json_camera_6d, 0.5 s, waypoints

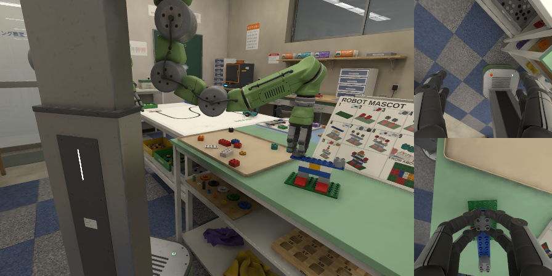R 309 39 743, -2 95 30, 60 -23 77, 4, tips 19 -10 145, 18 10 145, -18 10 145, -18 -11 146. L -428 -157 1190, -2 95 30, 96 9 -25, 126, tips 18 74 147, 18 -74 147, -18 -74 147, -18 74 147. Base. Camera 369, 1 -95 -30
{"right": {"position": [0.309, 0.039, 0.743], "rotation": [-0.802, -0.190, 0.567, 0.598, -0.229, 0.768], "gripper": 0.004, "thumb": [0.019, -0.010, 0.145], "index": [0.018, 0.010, 0.145], "middle": [-0.018, 0.010, 0.145], "ring": [-0.018, -0.011, 0.146]}, "left": {"position": [-0.428, -0.157, 1.190], "rotation": [0.266, -0.284, 0.921, 0.964, 0.095, -0.250], "gripper": 0.126, "thumb": [0.018, 0.074, 0.147], "index": [0.018, -0.074, 0.147], "middle": [-0.018, -0.074, 0.147], "ring": [-0.018, 0.074, 0.147]}, "base": [0.000, 0.000, 0.000]}

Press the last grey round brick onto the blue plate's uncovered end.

{"right": {"position": [0.305, 0.042, 0.742], "rotation": [-0.802, -0.189, 0.567, 0.597, -0.229, 0.768], "gripper": 0.001, "thumb": [0.019, -0.003, 0.142], "index": [0.018, 0.000, 0.141], "middle": [-0.018, -0.001, 0.140], "ring": [-0.018, 0.002, 0.140]}, "left": {"position": [-0.428, -0.157, 1.190], "rotation": [0.266, -0.285, 0.921, 0.964, 0.094, -0.250], "gripper": 0.126, "thumb": [0.018, 0.074, 0.147], "index": [0.018, -0.074, 0.147], "middle": [-0.018, -0.074, 0.147], "ring": [-0.018, 0.074, 0.147]}, "base": [0.000, 0.000, 0.000]}
